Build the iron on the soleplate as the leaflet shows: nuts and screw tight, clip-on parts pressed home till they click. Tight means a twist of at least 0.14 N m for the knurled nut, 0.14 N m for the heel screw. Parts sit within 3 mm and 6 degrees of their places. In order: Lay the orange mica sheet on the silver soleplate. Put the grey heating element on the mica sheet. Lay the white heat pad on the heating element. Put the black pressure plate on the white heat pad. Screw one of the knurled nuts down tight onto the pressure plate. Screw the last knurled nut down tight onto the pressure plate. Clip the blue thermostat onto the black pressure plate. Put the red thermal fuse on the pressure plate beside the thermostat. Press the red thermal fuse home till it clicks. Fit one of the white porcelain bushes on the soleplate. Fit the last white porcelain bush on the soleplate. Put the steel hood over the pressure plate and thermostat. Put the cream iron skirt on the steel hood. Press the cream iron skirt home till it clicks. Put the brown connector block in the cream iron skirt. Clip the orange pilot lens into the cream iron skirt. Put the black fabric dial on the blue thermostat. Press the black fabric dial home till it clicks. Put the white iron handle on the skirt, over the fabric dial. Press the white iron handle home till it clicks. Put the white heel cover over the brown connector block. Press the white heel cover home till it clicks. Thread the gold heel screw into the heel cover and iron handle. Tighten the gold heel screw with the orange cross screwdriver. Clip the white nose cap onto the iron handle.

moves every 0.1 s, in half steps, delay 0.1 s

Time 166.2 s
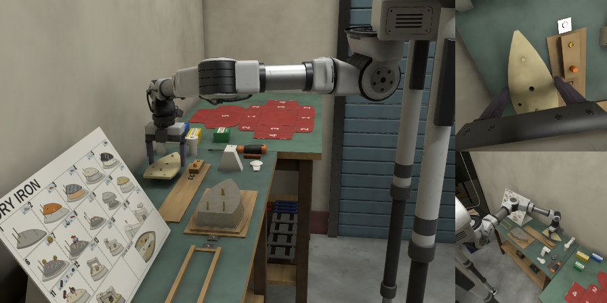C520 R452634594500600500598500481091e495551519

R563474408
R563474406e542472401
R563474406
R563474408
R563474408
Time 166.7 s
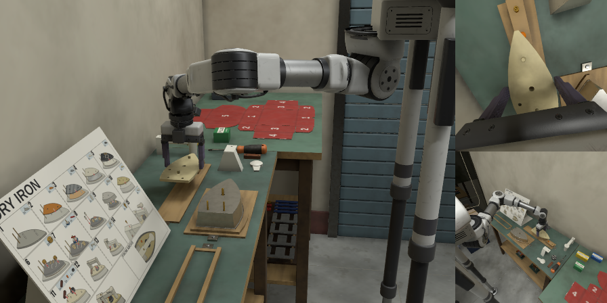C520 R468627571500600500598500482091e505542493

R563474408
R563474408
R561474408500498498500
R560474411
R556478415
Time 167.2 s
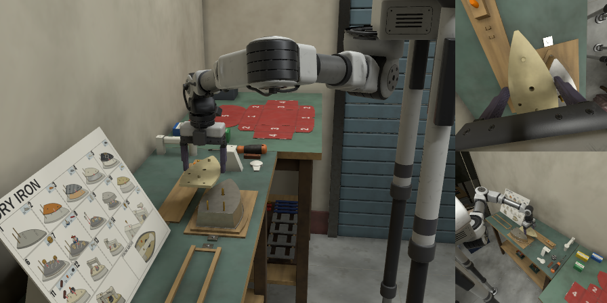C520 R484620548500600500598500482091e524534471

R549490429
R538502447
R521514470
R508520486
hold
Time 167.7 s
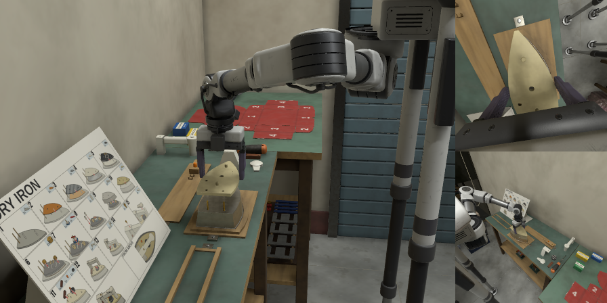C520 R495619532500600500598500482091e540531460

R500506500
hold
hold
hold
R498506500498500500500
R498512500
